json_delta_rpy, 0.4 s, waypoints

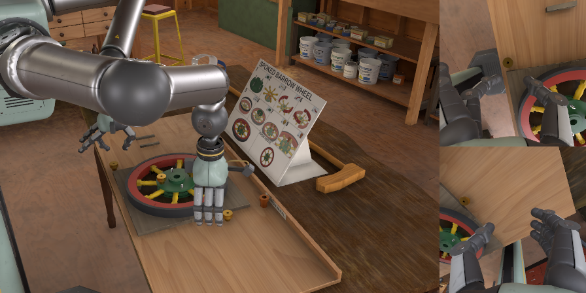R 407 -364 928, 0 0 -100, -49 -87 0, 64, tips 0 -42 145, 23 40 146, 0 40 146, -23 40 147. L 282 120 871, 2 25 -97, 97 -25 -4, 37, tips 0 28 145, 23 -102 129, 0 -27 146, -23 -103 129. Base. Camera 84 -1168 1587, 34 80 -49, 92 -40 0

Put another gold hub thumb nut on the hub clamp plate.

{"right": {"position": {"x": 0.4, "y": -0.1, "z": -0.2}, "rotation": {"roll": 0.0, "pitch": 0.1, "yaw": 0.0}, "thumb": {"thumb_x": 0.0, "thumb_y": -0.6, "thumb_z": -0.1}, "index": {"index_x": 0.0, "index_y": -0.4, "index_z": 0.0}, "middle": {"middle_x": 0.0, "middle_y": -0.4, "middle_z": -0.1}, "ring": {"ring_x": 0.0, "ring_y": -0.1, "ring_z": 0.1}}, "left": {"position": {"x": -10.4, "y": 22.5, "z": -55.2}, "rotation": {"roll": 1.2, "pitch": -2.8, "yaw": 10.4}, "thumb": {"thumb_x": 0.0, "thumb_y": -0.7, "thumb_z": -0.1}, "index": {"index_x": 0.0, "index_y": 0.9, "index_z": 0.4}, "middle": {"middle_x": 0.0, "middle_y": -0.1, "middle_z": -0.1}, "ring": {"ring_x": 0.0, "ring_y": 0.1, "ring_z": 0.8}}, "base": {"forward": 0.1, "left": 0.1, "turn_left": 0.0}}
